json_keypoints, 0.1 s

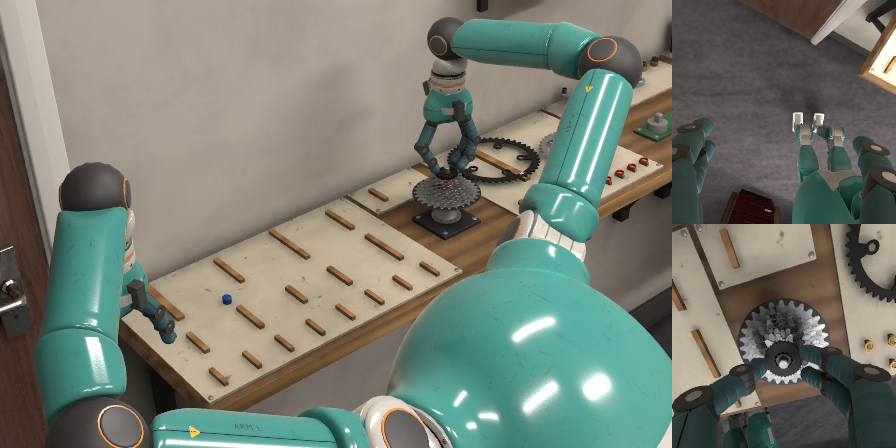R 378 -578 965, 1 1 -100, -58 -81 -1, 30, tips 0 -24 145, 12 23 147, -12 23 146. L 400 252 1105, 0 0 -100, 0 -100 0, 126, tips 0 75 145, 12 -74 147, -12 -74 147. Base. Camera -331 963 1913, 44 -72 -53, -87 -50 -5
{"right": {"points": [376.9, -578.5, 1084.7, 392.2, -557.5, 965.0, 363.2, -598.2, 964.5], "thumb": [0.0, -24.0, 145.2], "index": [11.5, 22.9, 146.5], "middle": [-11.5, 23.2, 146.3]}, "left": {"points": [399.7, 251.9, 1225.4, 399.7, 178.8, 1105.4, 399.7, 324.9, 1105.4], "thumb": [0.0, 75.1, 145.4], "index": [11.5, -74.1, 146.5], "middle": [-11.5, -74.1, 146.5]}, "base": [0.0, 0.0, 0.000]}

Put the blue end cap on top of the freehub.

{"right": {"points": [381.3, -570.2, 1093.7, 395.7, -547.9, 974.0, 368.3, -590.9, 973.5], "thumb": [0.0, -25.1, 145.5], "index": [11.5, 23.9, 147.0], "middle": [-11.5, 23.5, 146.3]}, "left": {"points": [399.2, 252.4, 1225.1, 399.1, 179.3, 1105.1, 399.1, 325.4, 1105.1]}}
